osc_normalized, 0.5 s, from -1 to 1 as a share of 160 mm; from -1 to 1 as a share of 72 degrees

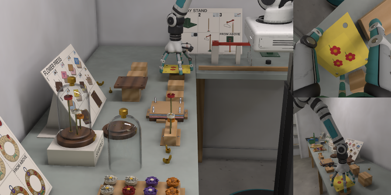R 477 -339 65, 0 0 -100, 100 0 0, 150, tips 0 -84 147, 99 -32 140, 48 67 147, -48 67 147, -99 -32 140. Base. Camera 410 1856 730, 9 -93 -35, -100 -9 -1

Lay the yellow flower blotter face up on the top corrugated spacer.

[0.044, 0.784, 0.076, 0.000, 0.000, 0.000, -0.70, 0.000, 0.000, 0.000, -0.036, 0.015, 0.016, 0.006, -0.001, 0.001, -0.007, -0.006, -0.002, 0.024, 0.007, 0.016, 0.000, 0.000, 0.000]
